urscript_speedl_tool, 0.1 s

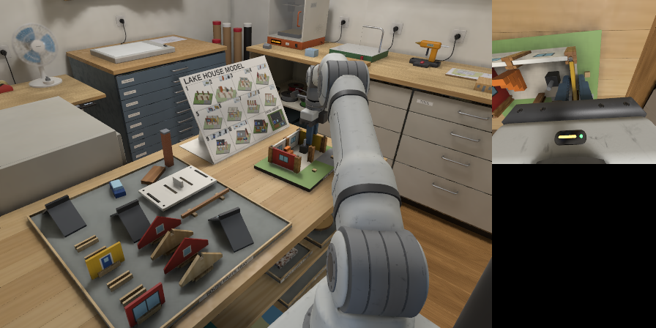R 234 538 1053, 0 100 0, 63 0 77, 17. Base. Camera 585, 0 52 85, 100 -1 0

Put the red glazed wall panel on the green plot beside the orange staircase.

speedl(in_tool([-0.006, -0.007, -0.109, 0.00, 0.00, 0.00]), a=5)
rq_move(215)
set_base([0.000, 0.000, 0.00])
